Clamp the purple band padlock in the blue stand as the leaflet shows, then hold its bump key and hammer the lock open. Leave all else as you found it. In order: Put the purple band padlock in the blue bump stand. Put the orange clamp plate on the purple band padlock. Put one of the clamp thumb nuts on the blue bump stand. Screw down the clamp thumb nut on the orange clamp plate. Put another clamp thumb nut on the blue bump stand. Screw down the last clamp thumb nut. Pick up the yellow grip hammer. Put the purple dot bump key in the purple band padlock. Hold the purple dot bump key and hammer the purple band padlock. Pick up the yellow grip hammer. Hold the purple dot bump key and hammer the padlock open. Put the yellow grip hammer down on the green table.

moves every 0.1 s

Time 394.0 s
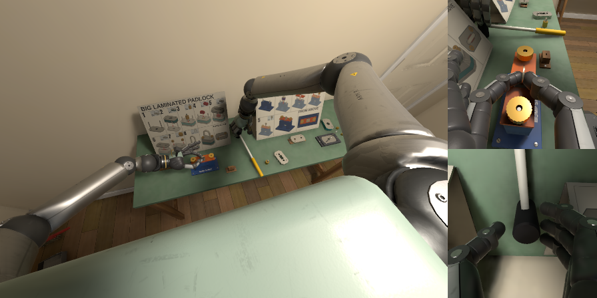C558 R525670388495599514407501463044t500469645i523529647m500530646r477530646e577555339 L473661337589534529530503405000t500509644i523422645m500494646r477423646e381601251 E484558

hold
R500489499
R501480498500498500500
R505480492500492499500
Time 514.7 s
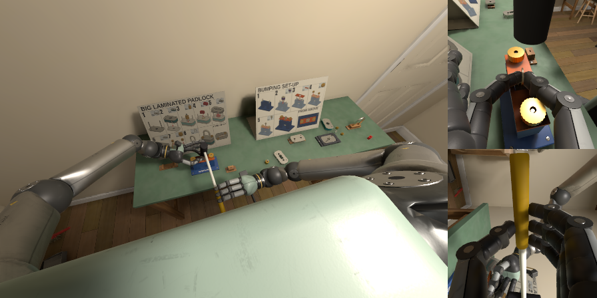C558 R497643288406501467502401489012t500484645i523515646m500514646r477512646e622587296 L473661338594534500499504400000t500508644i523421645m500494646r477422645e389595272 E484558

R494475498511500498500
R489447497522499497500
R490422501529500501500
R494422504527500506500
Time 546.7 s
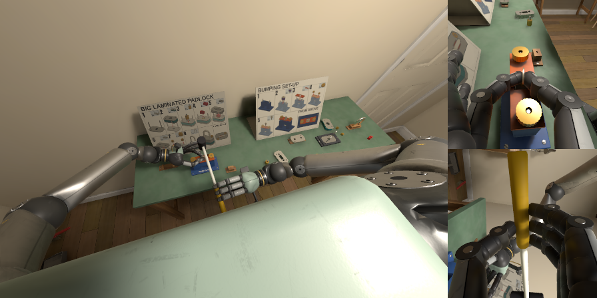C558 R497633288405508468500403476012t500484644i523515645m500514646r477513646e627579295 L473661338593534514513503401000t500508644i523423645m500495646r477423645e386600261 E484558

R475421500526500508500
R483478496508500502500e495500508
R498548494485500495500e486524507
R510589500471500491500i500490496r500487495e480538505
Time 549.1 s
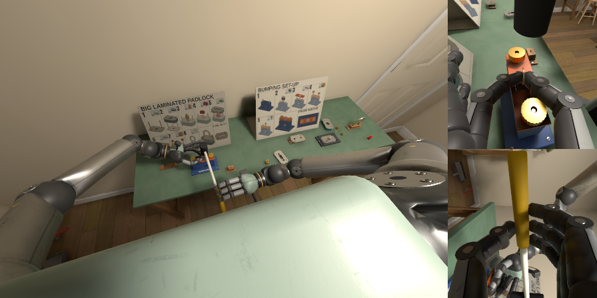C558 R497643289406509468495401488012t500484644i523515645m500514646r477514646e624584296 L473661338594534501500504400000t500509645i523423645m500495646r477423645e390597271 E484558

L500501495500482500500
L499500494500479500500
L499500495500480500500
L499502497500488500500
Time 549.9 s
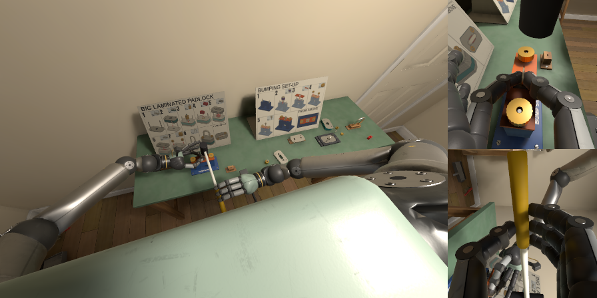C558 R497643289406509468495401488012t500484644i523515645m500514646r477514646e624584297 L473662338589534530531504405000t500508644i523422645m500495646r477423645e383605250 E484558

L499499498
hold
hold
R500495498502500501500
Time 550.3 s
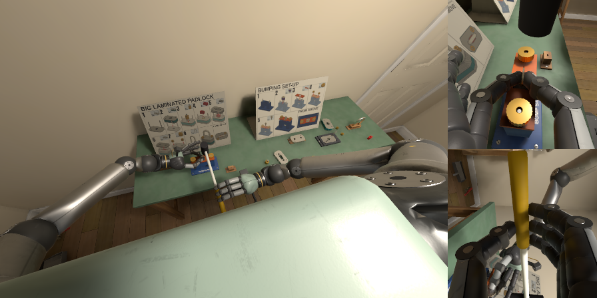C558 R497643289406509468495401488012t500484644i523515646m500514646r477513646e624584296 L473661337589534530531504405000t500508644i523422645m500495646r477423645e383604250 E484558

R499476498508499503500
R496452498516499505500
R483424500526499508500e512469503
R473418500528499509500e505476508
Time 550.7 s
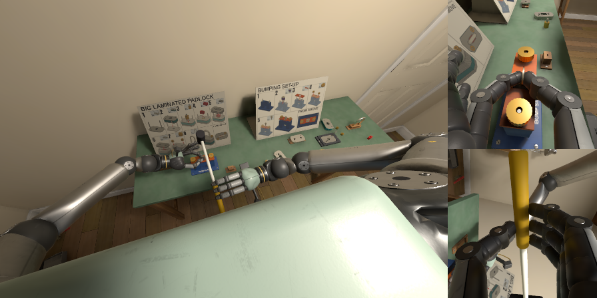C558 R494623289405509469502406466012t500484644i523515646m500514646r477513646e628575296 L472661337589534530531504405000t500508644i523422645m500495646r477423645e382604250 E484558

R482475496509500503500
R498546493485500495500
R511589498471500491500i500491496r500487495
R518601506467500490500
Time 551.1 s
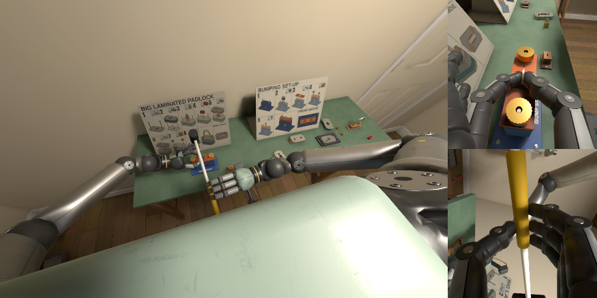C558 R492633288406509467499403476012t500484644i523514646m500514646r477514646e624582298 L473661338589534530531504405000t500508644i523422645m500495646r477423645e383605250 E484558

R520595509469500490500e474539503
R520523504492500497500
R520440499520501505500i500493497r500484494
R517417495527501507500
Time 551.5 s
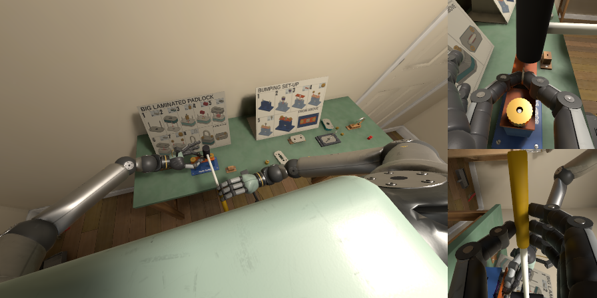C558 R501644290406508466495401489012t500484644i523516646m500514646r477512646e625582296 L473662337589534530531504405000t500508644i523422645m500495646r477423645e383604249 E484558

R498471493510500503500i500487495r500491496
R482530493491499497500
R483533497489500497500
R493512499496500499500
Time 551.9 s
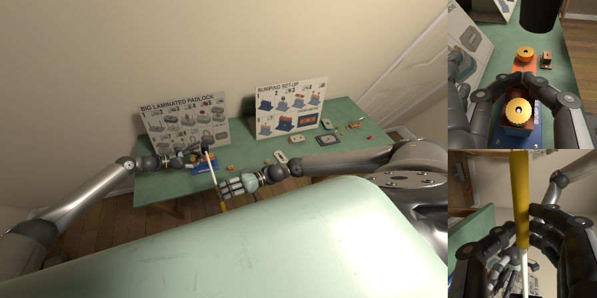C558 R498643289406509466495401488012t500484644i523515646m500514646r477513646e624584296 L473662337589534530531504405000t500508644i523422645m500495646r477423645e383605250 E484558

hold
hold
hold
R499495499502500500500
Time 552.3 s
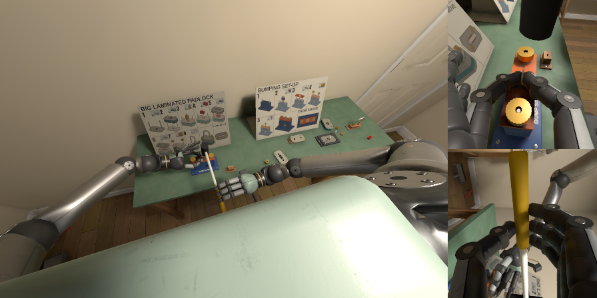C558 R497644289406509466495401488012t500484644i523515646m500514646r477513646e623584297 L472662337589534530531504405000t500507644i523422645m500495647r477423645e383605250 E484558

R500475500509499501500
R499450501518497504500
R482425500526498507500e509470505
R467419498527499509500
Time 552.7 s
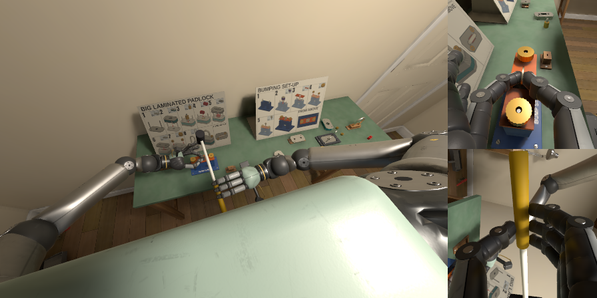C558 R494624289406512467501406465012t500484644i523515646m500514646r477513646e628574297 L472661337589534530531504405000t500507644i523422645m500495647r477423645e382605250 E484558

R476476494508499503500
R496548493485500495500i500489496r500489496
R513588500471501491500
R522598508468500490500
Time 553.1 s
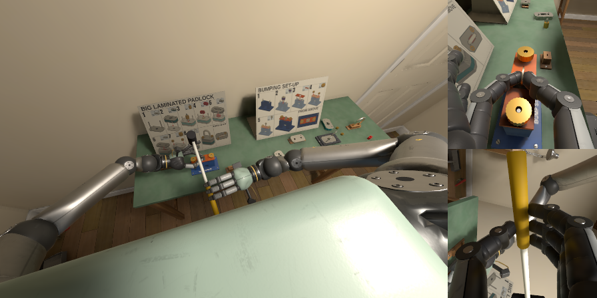C558 R491634288407511465497403476012t500484644i523514645m500514646r477514646e623582299 L473661337589534530531504405000t500507644i523422645m500495647r477423645e383605250 E484558

R525594511470500490500
R526531507490500496500e500501499
R527448501517500504500i500493498r500484494e533451492
R525414497528500508500
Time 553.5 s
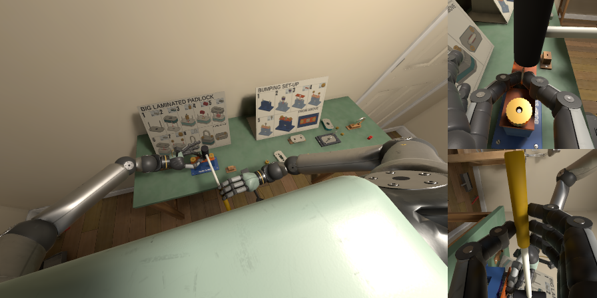C558 R503645292408510463493401489012t500484644i523515646m500514646r477513646e625582297 L473661337589534530531504405000t500508644i523422645m500495646r477423645e383604249 E484558

R502461492513500504500i500488495r500491496
R477520491494500498500
R475534494489500497500i500490496r500488495
R488515498
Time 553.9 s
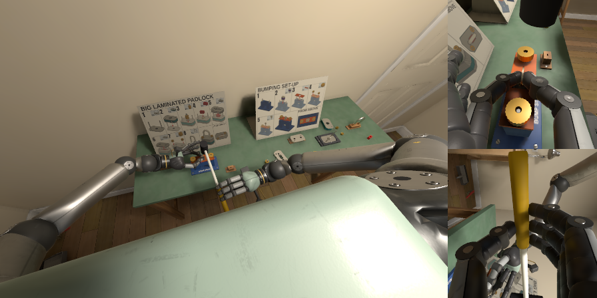C558 R499643289408511463494401486012t500484644i523515646m500514646r477513646e624582298 L473661337589534530531504405000t500507644i523422645m500495647r477423645e383604250 E484558

hold
R501499497500500500500i500489496r500490496
hold
hold
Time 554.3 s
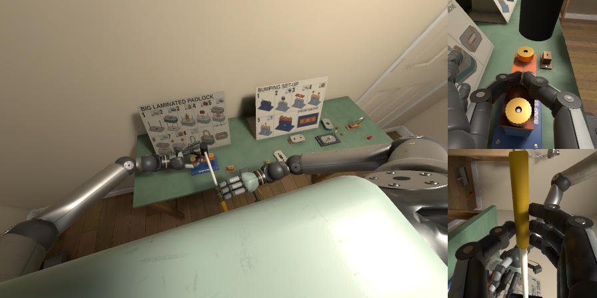C558 R498643289408510463494401487012t500484644i523515646m500514646r477513646e623583298 L472661337589534530531504405000t500507644i523422645m500494647r477423645e382604250 E484558

R499476500509500502500
R496449500518501505500
R481425499525501508500
R468422497526500509500
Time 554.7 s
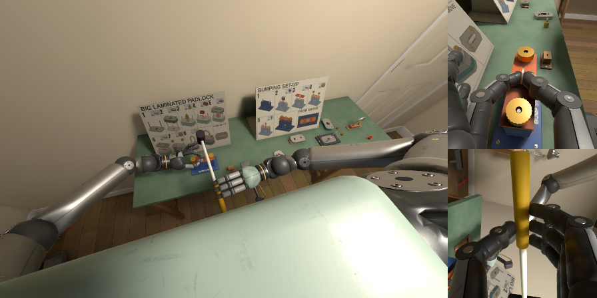C558 R495624290406512467500406465012t500484644i523515646m500514646r477513646e628574297 L472661337589534530531504405000t500507644i523422645m500494647r477423645e382604250 E484558

R478480494507499503500e493505510 Lm500533478
R496548494485500496500e484525509
R512588502472501491500
R521597508469500489500
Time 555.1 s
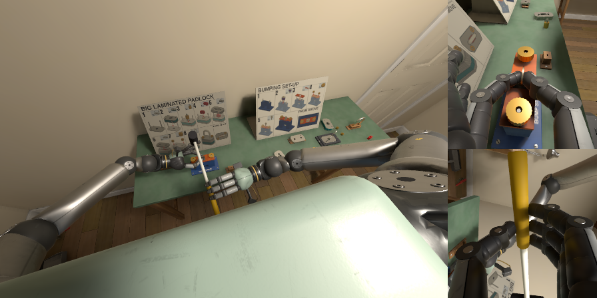C558 R492635289407511465497403476012t500484644i523515646m500514646r477514646e623582300 L473661337589534530531504405000t500507644i523422645m500495647r477423645e383605250 E484558

R525595510469500489500
R524528506491500497500
R526450500517500505500i500494498m500488495r500483494
R524413496528500508500
